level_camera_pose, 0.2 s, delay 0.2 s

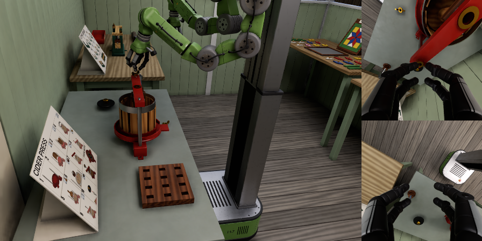R -28 420 1816, 0 100 0, 68 0 -73, 50, tips 18 -33 146, 18 33 146, -18 33 147, -18 -33 146. L -194 431 1304, -28 94 22, -62 0 -78, 13, tips 18 14 147, 18 -14 147, -18 -14 146, -18 14 146. Base. Camera 765, 3 48 88, 100 -6 0
R493605704500600500568500427050t500500500i500500500m500500500r500500500 L452608576472594522438500422013t500500500i500500500m500500500r500500500 B500500500

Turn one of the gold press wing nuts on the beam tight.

L452607575461591515466500406013m500501500
